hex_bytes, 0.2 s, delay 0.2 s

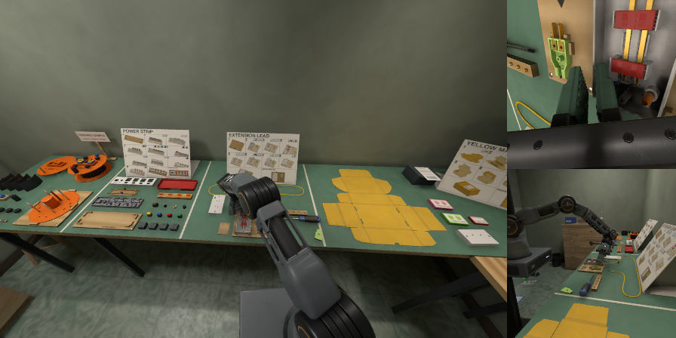R -18 704 491, 56 77 -31, -83 54 -14, 12. Base. Camera 746, 0 65 76, 100 0 0

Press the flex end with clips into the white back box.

8217C876E800800800D8D800800800
